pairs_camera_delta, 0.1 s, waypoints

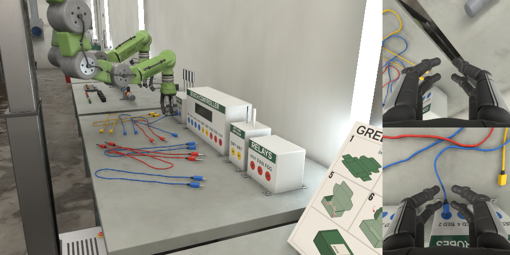R -111 -77 1627, 1 96 29, -37 -27 89, 22, tips 18 -20 147, 18 18 147, -18 16 147, -18 -16 146. L -260 -242 1872, 0 96 29, 36 -27 89, 22, tips 18 19 147, 18 -19 147, -18 -19 147, -18 19 147. Base. Camera 454, 0 -96 -29

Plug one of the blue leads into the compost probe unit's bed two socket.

R: position x=+0 y=+0 z=+0 rotation rx=-0.2 ry=+0.3 rz=+0.8 grip=+7 thumb thumb_x=+0 thumb_y=-3 thumb_z=+0 index index_x=+0 index_y=+5 index_z=+0 middle middle_x=+0 middle_y=+3 middle_z=+0 ring ring_x=+0 ring_y=-3 ring_z=+0 | L: position x=+0 y=+0 z=+0 rotation rx=+0.2 ry=-0.2 rz=+0.1 grip=+1 thumb thumb_x=+0 thumb_y=+0 thumb_z=+0 index index_x=+0 index_y=+0 index_z=+0 middle middle_x=+0 middle_y=+0 middle_z=+0 ring ring_x=+0 ring_y=+0 ring_z=+0 | base forward=+0 left=+0 turn_left=+0.0
